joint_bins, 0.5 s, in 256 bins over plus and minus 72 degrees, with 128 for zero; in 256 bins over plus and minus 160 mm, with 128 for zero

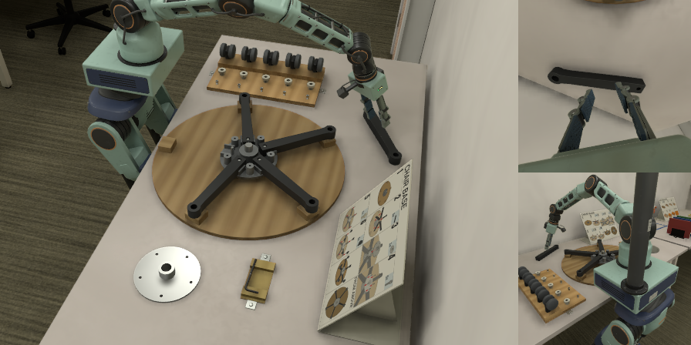R joints 16 65 32 62 -23 40 -41, 761 59 70, 31 21 -93, -76 64 -11, 50. Torso joints 388. Base. Camera 727 -1314 1116, -17 69 -70, 97 25 1

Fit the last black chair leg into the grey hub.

120 142 136 96 116 158 68 92 128 128 128 128
